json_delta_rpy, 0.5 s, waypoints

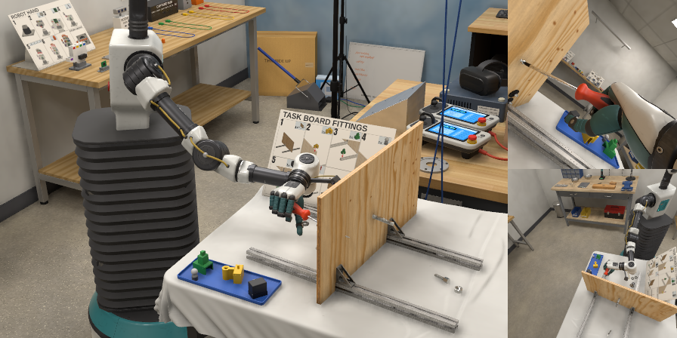R 402 -697 883, -35 -55 -76, -37 -67 65, 0, tips 53 18 120, 18 27 89, 5 34 68, -10 34 62, -24 37 53. Base. Camera 181 -2319 1853, 8 90 -44, 99 -11 -3

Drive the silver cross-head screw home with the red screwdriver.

{"arm": {"position": {"x": -7.3, "y": -18.0, "z": 25.1}, "rotation": {"roll": -23.6, "pitch": 25.2, "yaw": 3.1}, "grip": 0.01, "thumb": {"thumb_x": -0.5, "thumb_y": -0.4, "thumb_z": 0.2}, "index": {"index_x": -0.1, "index_y": -0.5, "index_z": -0.2}, "middle": {"middle_x": 0.6, "middle_y": 2.1, "middle_z": -3.4}, "ring": {"ring_x": 0.9, "ring_y": 2.3, "ring_z": -5.5}, "little": {"little_x": 1.5, "little_y": 1.1, "little_z": 0.5}}, "base": {"forward": 0.0, "left": 0.1, "turn_left": 0.0}}
